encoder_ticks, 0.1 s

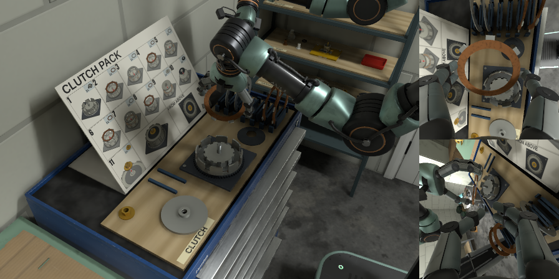R joints 45 -3 52 52 -100 69, 608 -20 196, -13 79 -60, 47 -48 -74, 12, tips 0 -16 146, 12 14 147, -12 14 146. L joints 27 -5 89 17 -105 -1, 583 122 160, 17 -37 -92, -97 12 -22, 112, tips 0 66 146, 12 -61 147, -12 -65 146. Torso joints 943. Base. Camera 302 886 757, 29 -69 -67, -92 -40 1
2564,2010,2636,2635,909,2828,12,0,-16,146,12,14,147,-12,14,146,2360,1993,3062,2246,856,2035,112,0,66,146,12,-61,147,-12,-65,146,943,0,0,2048

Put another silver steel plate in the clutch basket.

2538,2043,2687,2619,901,2647,12,0,-16,146,12,14,147,-12,14,146,2374,1987,3015,2131,824,2007,97,0,54,148,12,-53,148,-12,-52,148,942,0,0,2048
